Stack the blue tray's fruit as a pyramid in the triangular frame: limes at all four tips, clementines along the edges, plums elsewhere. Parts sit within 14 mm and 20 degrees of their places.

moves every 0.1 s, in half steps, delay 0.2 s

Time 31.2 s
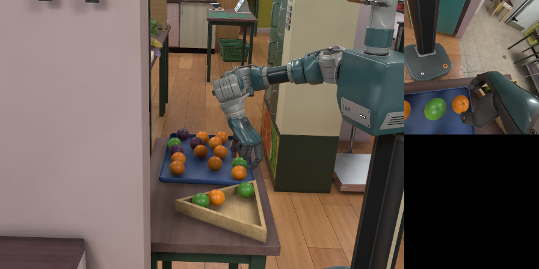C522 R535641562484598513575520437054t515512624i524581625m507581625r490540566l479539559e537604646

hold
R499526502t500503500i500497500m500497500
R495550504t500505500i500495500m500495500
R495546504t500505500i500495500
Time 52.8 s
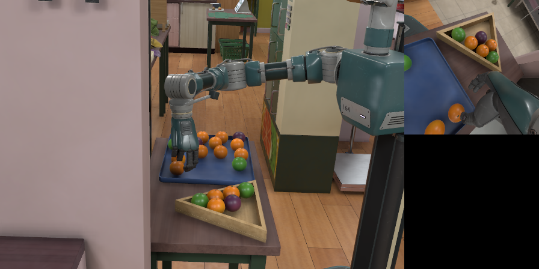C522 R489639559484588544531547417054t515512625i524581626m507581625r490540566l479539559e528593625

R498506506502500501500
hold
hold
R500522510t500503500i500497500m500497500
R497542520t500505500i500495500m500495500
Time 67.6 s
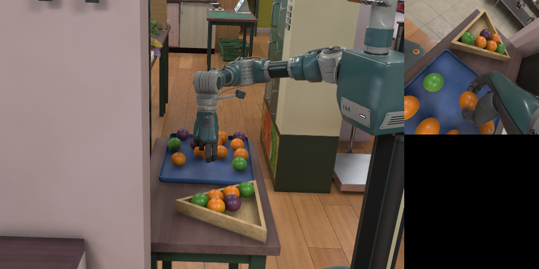C522 R510645577500594535500535406038t516520624i524572625m507573625r490542556l478541551e540598656

R504512498
R504504498
hold
R501498498
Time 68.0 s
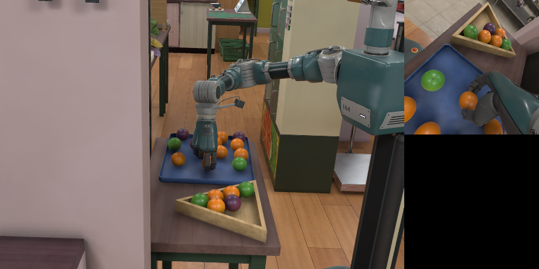C522 R510650578500594535500535406038t516520624i524572625m507573625r490542556l478541551e542599657

R501498498497500500500
hold
R503498500500500500500
hold
Rt500512498i499494499m500494499r500501500
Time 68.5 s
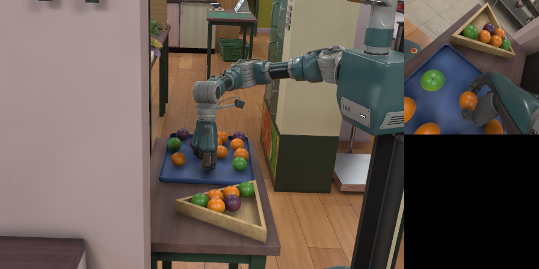C522 R510651577500594534499534406038t516520624i524572625m507573625r490542556l478541551e542600657

Rt500504500i500498500m500498500r500501500
Rt500499500i500501500m500501500r500499500
Rt500499500i500501500r500499500
Rt500499500i500502500m500502500
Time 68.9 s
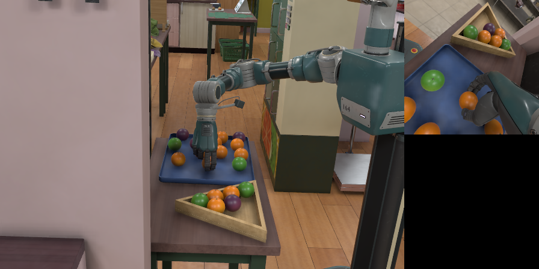C522 R510650577500594534500534406039t516519624i524572625m507574625r490543556l478541551e542600657

Rt500498500i500502500m500502500
Rt500495500i500506500m500506500r500500501l500499501
Rt500495500i500507500r500498503l501498503
Ri500505500r500499506l501498505
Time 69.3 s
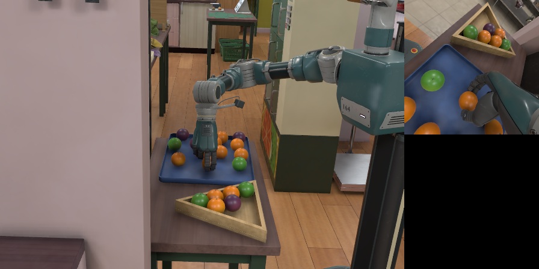C522 R510650577500594534500534406043t515517625i524575625m507576625r490542556l478541551e542600657

hold
Rr500500503
R502492497r500500502l500500502
R502482491r500500502
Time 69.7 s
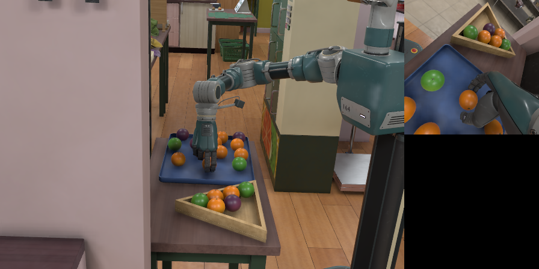C522 R510650577500594534500534406054t515512625i524581625m507581625r490541561l479539555e542600657

R502462484r500500502l500500502
R502450481r500500502
R501462488494500501500r500500502l500500502
R503484500490500500500
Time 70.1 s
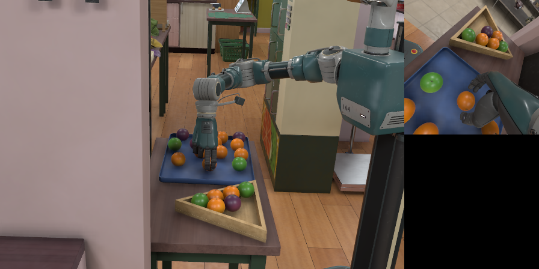C522 R510646576500594534500534406054t515512625i524581625m507581625r490541564l478539557e541599656

R503494510484500501500
R501496511480500500500
R501498508483500499500
R504498505487500500500
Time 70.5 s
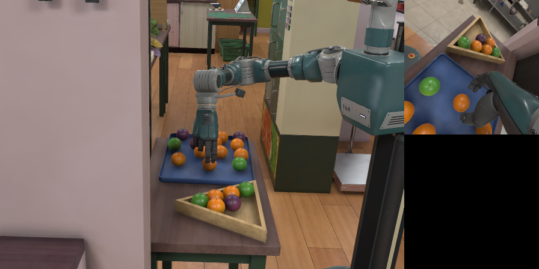C522 R510641575500596527500527404054t515512625i524581625m507581625r490541566l478539559e542597658

hold
hold
hold
hold
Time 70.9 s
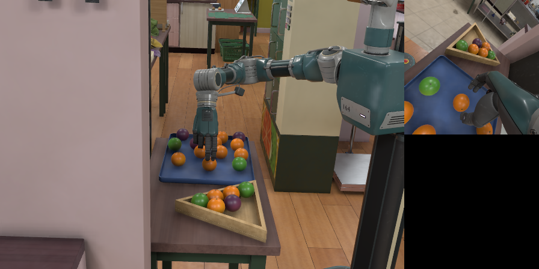C522 R510641576499598517500517402054t515512625i524581625m507581625r490541566l478539559e545598663

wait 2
R503528502t500505500i500495500m500495500
R503552502
R502548504t500505500i500495500m500495500
R503528502t500504500i500495500m500495500
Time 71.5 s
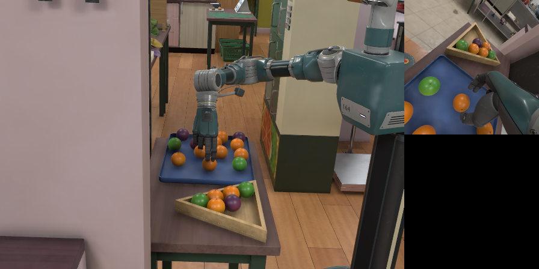C522 R510641576499598517500517402054t515512625i524581625m507581625r490541566l478539559e546599663

Rt499504500i500495500m500495500
R503502500t499499500i500495500m500495500
Rt500502500i500499500m500499500
Rt501507499i499498499m500498499r500500499l501500499
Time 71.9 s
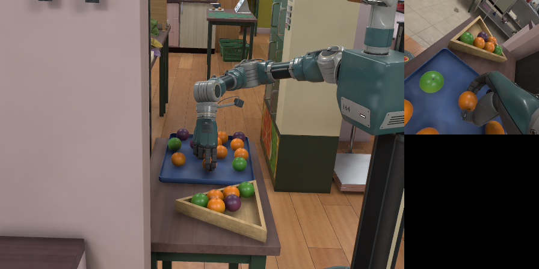C522 R510650577500598518500518402042t515517625i524574625m507575626r490541566l478539559e547601664

Rt501513498i499497499m499497498r500500497l501500497
Rt501513498i499496499m499495498
R501494498t501513498i500494499m500494498r500500497
R501488498m500494499r500500497l501501498
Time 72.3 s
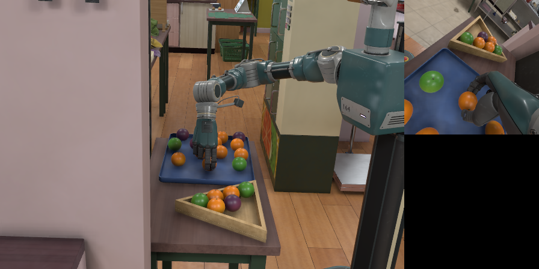C522 R510651577500598518500518402040t515518624i523572625m506573625r490541565l479539558e547601664

R502484497503500502500l501501498
R504484498509500505500t500511498r500500497l500501498
R504490498515500509500
R504498498519498512500r500501497l500500498
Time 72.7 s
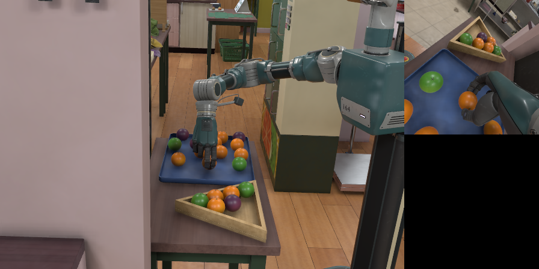C522 R510649577499598519500519402038t516519624i524572625m506573625r490541561l479540555e546600663

R504506498515498509500
R504510498512500507500r500501498l500501498
R504512498
R504508498t501511498r499501498l500501499
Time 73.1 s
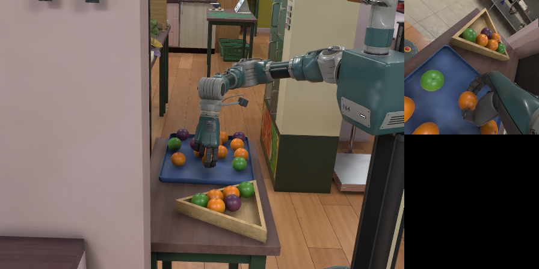C522 R510648577492595530499530405038t515519624i524572625m506573625r490541558l479540553e544600660

R503504500
hold
hold
hold
